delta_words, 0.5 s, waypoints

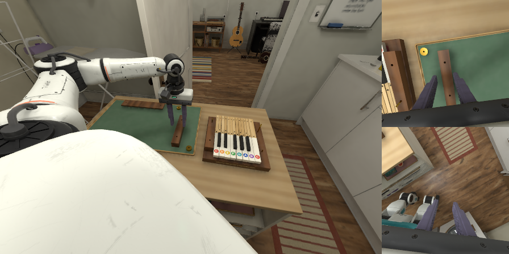R 373 273 -138, 0 100 1, 66 1 -75, 40. L -58 437 477, 0 100 0, -99 0 15, 44. Base. Head 48 44. Camera 1348, 0 70 72, 100 0 0

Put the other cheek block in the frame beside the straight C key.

R right 0 L left 3 down 52 away 2 tipaway 0 B500500500
